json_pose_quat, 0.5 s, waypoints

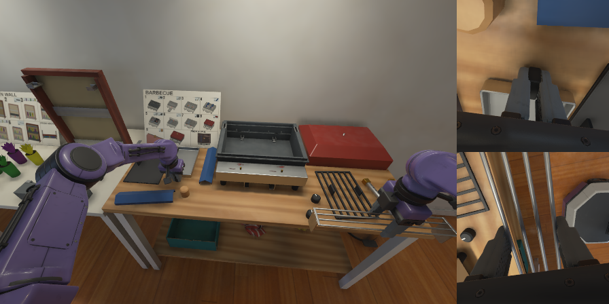R 491 -336 948, 0 0 -100, -99 -14 0, 55. L 653 375 777, 20 3 -98, -12 99 0, 13. Base. Camera 133 18 1440, 74 17 -65, 22 -98 0
{"right": {"position": [0.491, -0.336, 0.948], "rotation": [0.000, 0.755, -0.656, -0.002], "gripper": 0.055}, "left": {"position": [0.653, 0.375, 0.777], "rotation": [0.103, -0.062, 0.993, 0.008], "gripper": 0.013}, "base": [0.000, 0.000, 0.000]}

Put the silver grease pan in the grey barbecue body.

{"right": {"position": [0.490, -0.336, 0.948], "gripper": 0.045}, "left": {"position": [0.633, 0.365, 0.864], "rotation": [0.105, -0.075, 0.992, 0.008], "gripper": 0.000}}
